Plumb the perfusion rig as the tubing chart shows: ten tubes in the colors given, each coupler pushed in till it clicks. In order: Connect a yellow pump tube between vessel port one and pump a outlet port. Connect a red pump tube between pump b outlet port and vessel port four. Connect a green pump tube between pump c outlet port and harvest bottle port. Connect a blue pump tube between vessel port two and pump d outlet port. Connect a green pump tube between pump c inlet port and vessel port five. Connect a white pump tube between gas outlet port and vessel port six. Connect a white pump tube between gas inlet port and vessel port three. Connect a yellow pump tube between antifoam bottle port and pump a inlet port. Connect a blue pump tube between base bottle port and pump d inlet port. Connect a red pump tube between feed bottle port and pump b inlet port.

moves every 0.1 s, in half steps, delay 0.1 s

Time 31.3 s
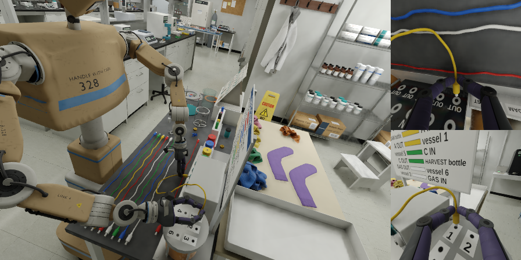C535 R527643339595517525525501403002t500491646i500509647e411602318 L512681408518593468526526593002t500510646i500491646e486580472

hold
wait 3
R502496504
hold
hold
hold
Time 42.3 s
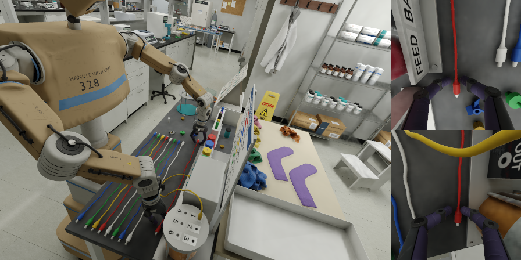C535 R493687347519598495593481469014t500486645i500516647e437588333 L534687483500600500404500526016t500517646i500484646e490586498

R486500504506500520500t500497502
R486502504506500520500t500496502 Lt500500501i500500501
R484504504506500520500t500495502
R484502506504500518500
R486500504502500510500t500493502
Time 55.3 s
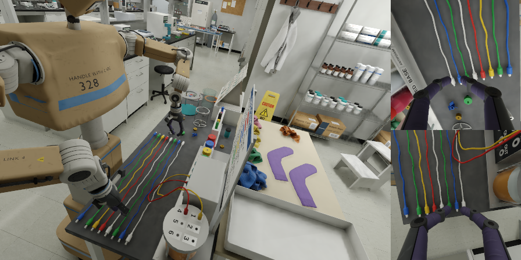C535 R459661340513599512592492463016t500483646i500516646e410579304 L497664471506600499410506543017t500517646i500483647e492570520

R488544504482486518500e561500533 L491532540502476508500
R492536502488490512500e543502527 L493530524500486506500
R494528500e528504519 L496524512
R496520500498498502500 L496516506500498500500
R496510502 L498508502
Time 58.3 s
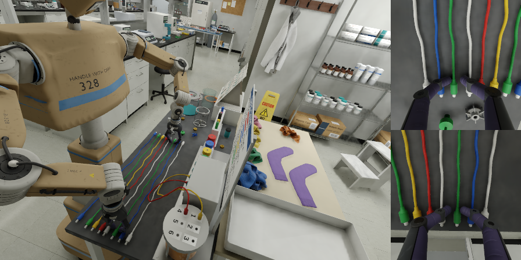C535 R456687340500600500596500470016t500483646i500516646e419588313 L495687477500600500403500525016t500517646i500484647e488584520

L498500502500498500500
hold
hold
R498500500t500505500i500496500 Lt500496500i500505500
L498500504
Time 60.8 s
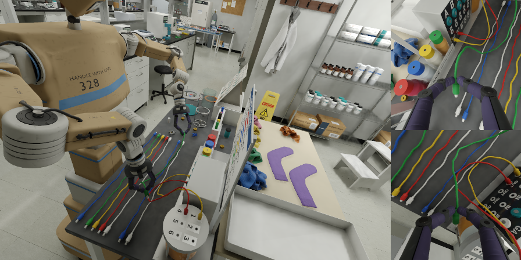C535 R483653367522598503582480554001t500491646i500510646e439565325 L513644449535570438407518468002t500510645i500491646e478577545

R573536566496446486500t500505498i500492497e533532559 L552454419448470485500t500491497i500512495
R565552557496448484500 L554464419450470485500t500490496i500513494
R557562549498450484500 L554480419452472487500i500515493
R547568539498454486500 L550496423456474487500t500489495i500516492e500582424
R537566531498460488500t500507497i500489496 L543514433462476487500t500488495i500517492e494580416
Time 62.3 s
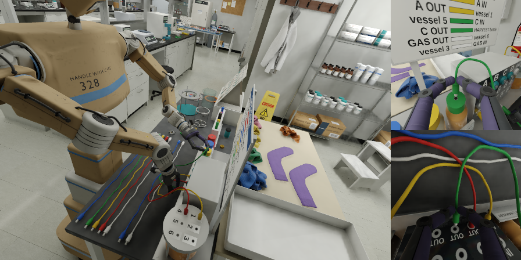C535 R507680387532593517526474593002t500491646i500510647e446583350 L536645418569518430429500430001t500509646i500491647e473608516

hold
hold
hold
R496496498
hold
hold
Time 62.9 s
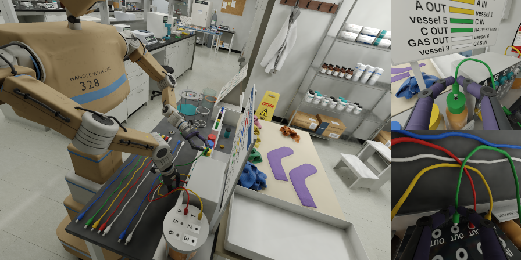C535 R507680387532593517527474593002t500491646i500510647e446583350 L536645418569518430429500430002t500510646i500491647e474608516

R496498498
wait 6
R506492496 L498504500
R514488492 L498512500
R514492494 L498512498
R510498496 L500508496
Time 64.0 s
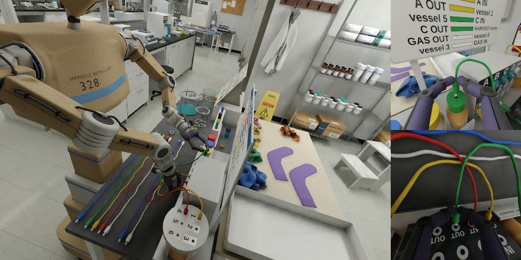C535 R509679386532593517527474593002t500491646i500510647e447583351 L536647418569518430429500430002t500510646i500491647e473609515

R506502498 L500504494
R504502498 L500504494
R502500500 L500504496
R502498498 L498504498
R502492496 L496502504t500493498i500509496
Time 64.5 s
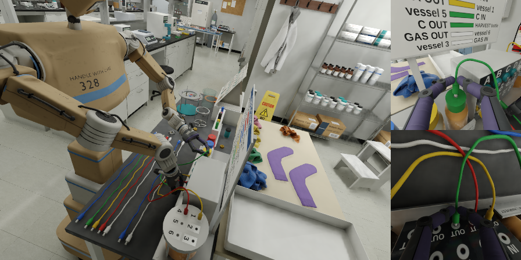C535 R511680386532593517526474593002t500491646i500510647e447584354 L537648417569518430429500430002t500510646i500491647e472610513

R502488496 L492502508t500492497i500511495
R502484494 L492502510i500512495
R502484494 L492502510t500494498i500508497
hold
R502492496
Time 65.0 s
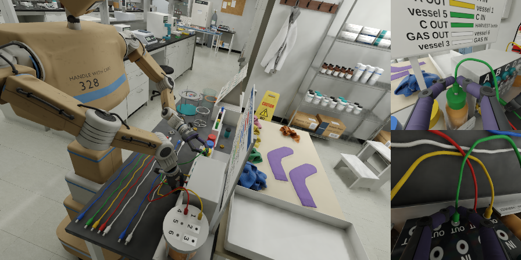C535 R511679385531593517526474593002t500491646i500510647e447583353 L536649419569517430429500430001t500509646i500491647e472610515

L496502500
hold
hold
R506494496 L498506500
R510494494 L498512500
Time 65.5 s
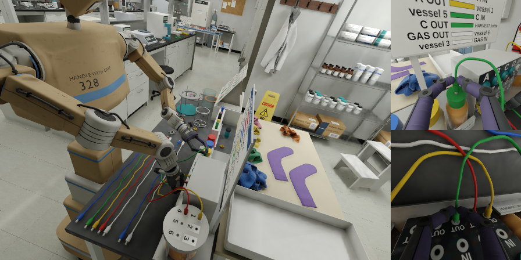C535 R511678385531593517526474593002t500491646i500510647e447583353 L536649419569517430429500430002t500509646i500491647e472610515

R516494492 L498518502
R520494490 L498524502
R522492490 L498526502e500504488
R526492487 L498530502
R528494487 L498534502
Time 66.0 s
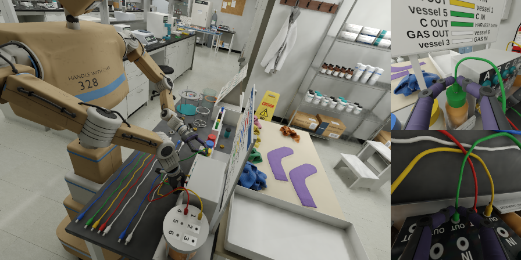C535 R513678385530594518526474593002t500491646i500510647e448583358 L536650419569515430429500430001t500509646i500491647e472611513

R526496489 L498538504
Li500510496
Rt500507497i500489496
R518494490t500508496i500488495 L500520500t500492497i500512495
R510496494t500509496i500487494 L498510500
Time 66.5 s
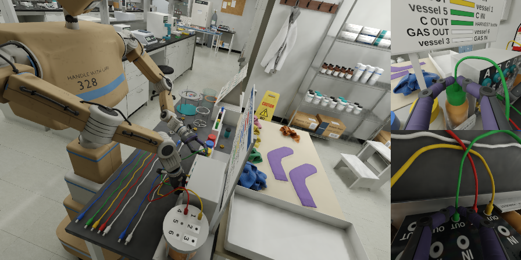C535 R514678385530594518526474593001t500491646i500510647e448584359 L536651419569515429429500430001t500509646i500491647e471612512

R504496496t500510496i500486494 L498504500t500491496i500514494
R498496498t500508496i500488495 L498498500t500494497i500509496
Rt500506498i500492497 L498496500
hold
hold
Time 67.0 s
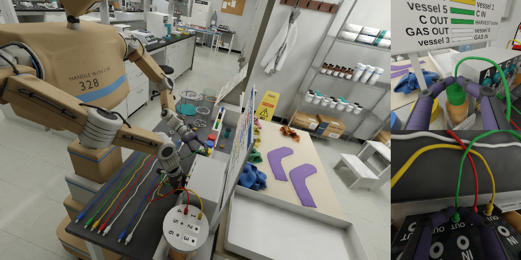C535 R514678385531593517526474593001t500491646i500510646e448583355 L536651419569518430429500430001t500509646i500491647e472611514

hold
hold
hold
R498496500t500505498i500493497 Lt500495498i500508497
Rt500499499i500498499 L498496498t500500499i500502498
R496496500t500494500i500504500 L498494498t500506500i500495500
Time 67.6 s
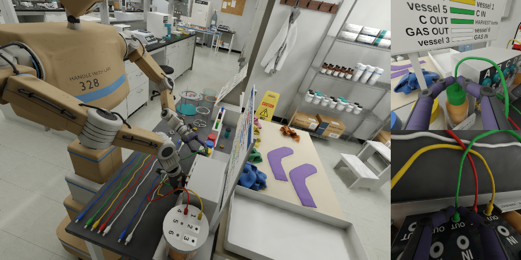C535 R514678385532593517527474593002t500491646i500510647e448583355 L536651419569518430429500430002t500510646i500491647e472611514

R494496500t500492500i500506500 L496492500t500507500i500493500
R494494498t500493500i500507500 L494494502t500507500i500493500
R492490498 L490494508t500503500
R486476494500504502500t500499500i500502500 L477492524502502502500i500498500
R480464490500510502500 L465490541508506504500
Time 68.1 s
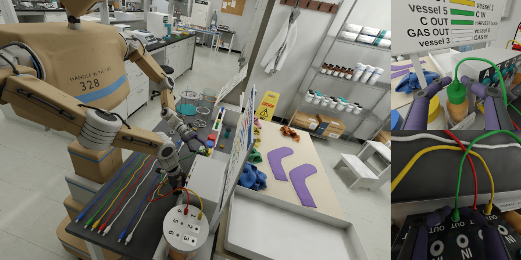C535 R513676384532593517528474593017t500483646i500517646e448581352 L534650421569519430428500430017t500517646i500484646e471610518

R476458487502522506500 L453490565522512508500e512448584
R472460483502532510500 L442490585536518513500
R472462483502540514500e502476490 L440492599544522517500
R472466481502542514500e506474496 L438496605546524519500
R470468481502542514500e504482496 L440498605546524519500
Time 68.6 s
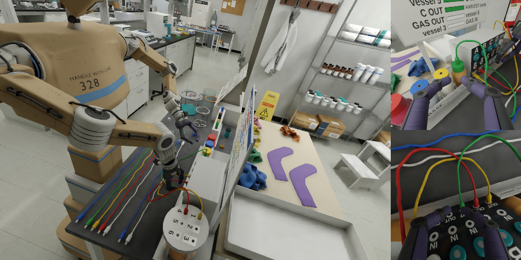C535 R506667380527596509555477580017t500483646i500517646e448575345 L520649443554548430418510443017t500517646i500483646e473591543

R468470477502544514500 L442500605548524519500
R469472475502544516500 L444502605550524521500
R469472475502544514500 L446506607550524521500
R466474477502542514500 L448510607548524521500
R467476475502544514500 L446512609550524521500
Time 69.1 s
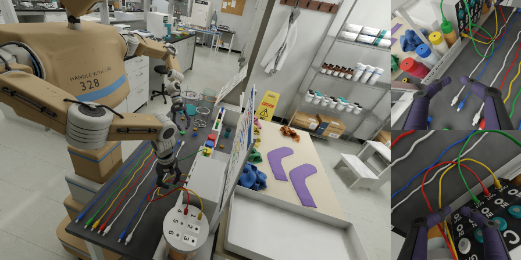C535 R499660374517598502584484552017t500483646i500517646e447572342 L505652472530580449406514468017t500517646i500483646e468572556

R467480473502542514500 L448516605550522521500
R467484473502542514500e498490494 L450520601548522519500
R467490475502540514500e498482494 L454526593546520519500
R469494475502538512500e500482494 L458532587544520519500
R470504477502532510500e500490494 L464536571538518517500
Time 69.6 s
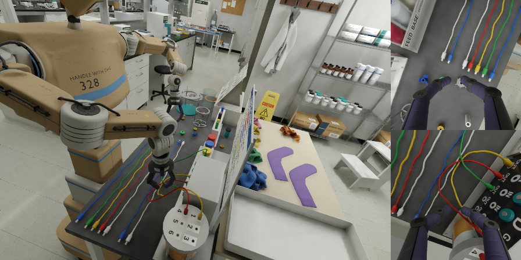C535 R490657368506600500598495517017t500483646i500517646e446569339 L492659498508598481401506490017t500517646i500483646e468568557

R476510481502526510500e500494500 L471538555532514513500
R482516488502520508500e500500504 L479538538524510509500
R488520492500514504500e502506508 L487534524516506506500
R490520496500508502500e500508506 L492526514510504504500
R494514498 L494518504
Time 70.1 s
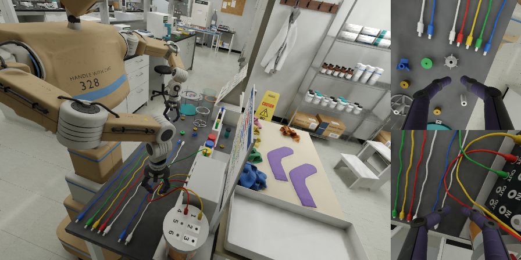C535 R487662365500600500600500500017t500483646i500517646e446569338 L487669508499600499400499500017t500517646i500483646e472572552

R496506498 L496510500
R496502498 L498504500
L498500500
hold
R498498500
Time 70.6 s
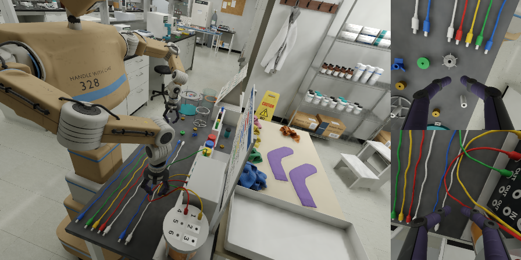C535 R487663365500600500600500500017t500483646i500517646e446570339 L487671508499600500400499500017t500517646i500483646e473573552

hold
hold
hold
B500499495
B501498482
B501495464
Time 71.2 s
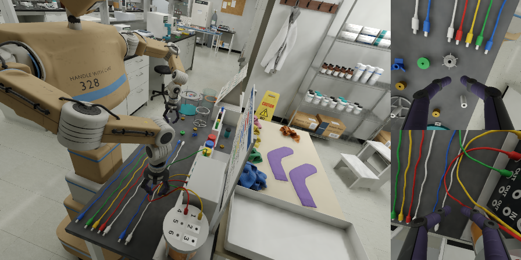C535 R486663364500600500600500499017t500483646i500517646e444570337 L487671507499600499400499501017t500517646i500483646e475573550

B501493449
B501492440
B502492437
B502492443
B501494456
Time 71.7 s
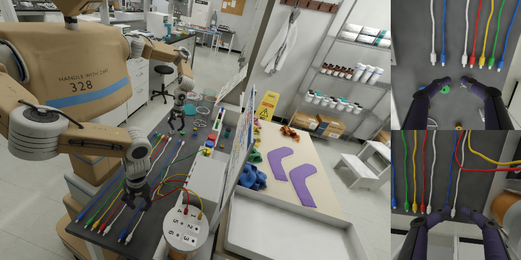C535 R470663343500600500598500480017t500483646i500517646e423570326 L499670484499600500402499520017t500517646i500483646e496573528

B500496472
hold
hold
hold
hold
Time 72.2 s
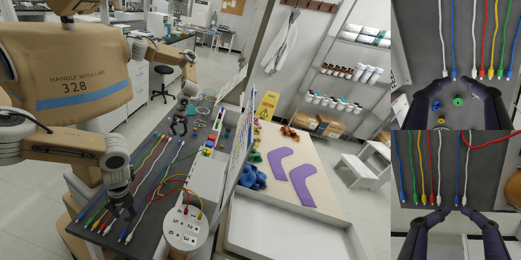C535 R463663338500600500596500473017t500483646i500517646e417570324 L502671476499600500404499527017t500517646i500483646e500573522

hold
hold
hold
hold
hold
hold
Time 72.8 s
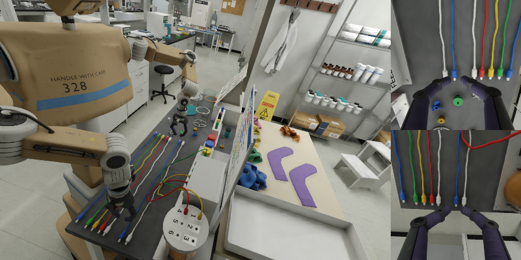C535 R463663338500600500596500473017t500483646i500517646e417570324 L502671476499600500404499527017t500517646i500483646e500573522

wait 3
R496506500 L498502498
R496516502 L498510496
R496532502500502500500 L498520496
R496546500 L496528498500498498500
R496552500 L498532500
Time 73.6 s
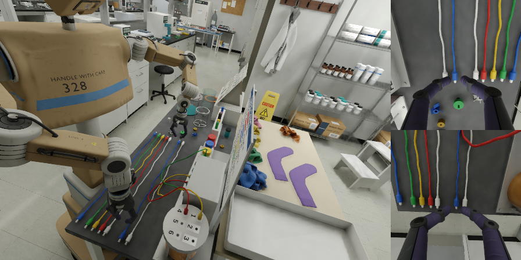C535 R463670338499600500596501472017t500483646i500517646e418574326 L502675475500600500404500526017t500517646i500483646e500575520

R496552502500502498500 L496532500
R496550502 L498532498
R496548500500502498500 L498530498500498500500
R496538500 L498524498
R496526500 L496516500
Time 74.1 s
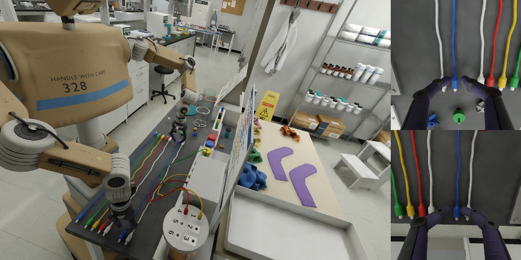C535 R463683338500600500596500471017t500483646i500517646e418583331 L502684475499600500403499525017t500517646i500483646e500580518

R496518500 L496512500
R494514500 L496512500
R494508500 L496508500
R496504500 L496502500
R496500500 L498500500
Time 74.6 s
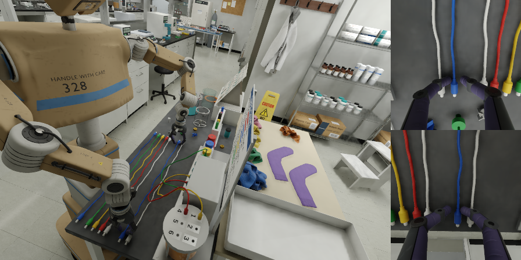C535 R463687338500600500596500471017t500483646i500517646e418585333 L502687475500600500403500525017t500517646i500483646e500582517

Rt500501500 L498498500
hold
hold
Rt500505500i500495500 L498498502t500496500i500504500
R496500498 L498500502
Rt500505500 Lt500496500i500504500
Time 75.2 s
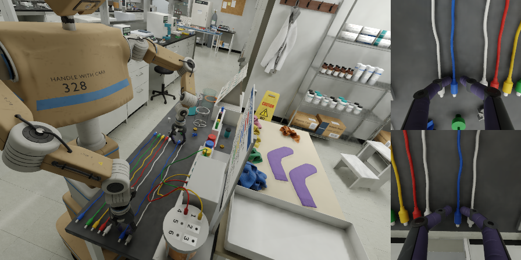C535 R463687338500600500596500471011t500486646i500514646e418586333 L502687476500600500403500525012t500514646i500486646e500582517

Rt500505500i500495500 Lt500496500i500504500
Rt500505500i500495500 Lt500496500i500504500
Rt500505500i500495500 Lt500496500i500504500
Rt500502499i500496499 Lt500500501i500500501
R496500500t500509496i500487494 Lt500495498i500507497
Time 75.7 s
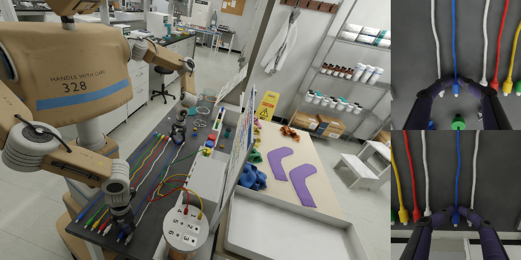C535 R463687338500600500596500471003t500490647i500510647e418585333 L502687476500600500403500525005t500511646i500489647e500581517

R496496500t500515493i500479490 L498496500t500490495i500515493
R492488500t500516492i500477488 L496488502t500486493i500521489
R482474502t500514493i500479489 L486474506t500488494i500518491
R470460503t500510496i500485494 L474460509t500491496i500514494
R464450505t500506498i500491497e481466456 L466450511t500495498i500507497
